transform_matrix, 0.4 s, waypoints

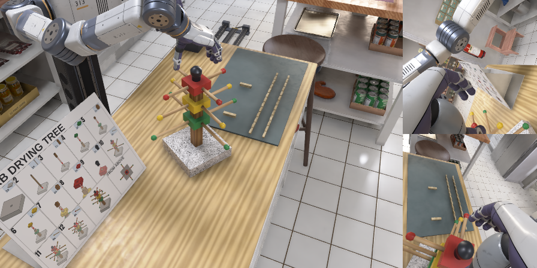R 660 -38 353, -12 4 -99, 27 96 1, 88, tips 15 -5 124, 21 98 126, 4 98 125, -13 98 122, -28 99 105. L 478 42 352, 33 -35 -88, 29 92 -26, 50, tips 15 -14 124, 24 -79 125, 6 -79 125, -10 -40 66, -21 -39 60. Base. Camera 1229 -622 882, -48 52 -70, 73 68 1
right matrix: -0.955 0.270 -0.123 0.660 0.266 0.963 0.043 -0.038 0.130 0.008 -0.991 0.353; gripper: 0.088; thumb: 0.015 -0.005 0.124; index: 0.021 0.098 0.126; middle: 0.004 0.098 0.125; ring: -0.013 0.098 0.122; little: -0.028 0.099 0.105
left matrix: -0.900 0.287 0.329 0.478 0.166 0.921 -0.351 0.042 -0.404 -0.261 -0.877 0.352; gripper: 0.050; thumb: 0.015 -0.014 0.124; index: 0.024 -0.079 0.125; middle: 0.006 -0.079 0.125; ring: -0.010 -0.040 0.066; little: -0.021 -0.039 0.060
base: 0.000 0.000 0.000

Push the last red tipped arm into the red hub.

right matrix: -0.955 0.270 -0.124 0.594 0.266 0.963 0.042 -0.059 0.131 0.007 -0.991 0.399; thumb: 0.015 -0.006 0.124; index: 0.021 0.099 0.126; middle: 0.004 0.099 0.125; little: -0.028 0.099 0.106
left matrix: -0.899 0.287 0.329 0.477 0.166 0.922 -0.351 0.041 -0.404 -0.261 -0.877 0.352; index: 0.024 -0.080 0.125
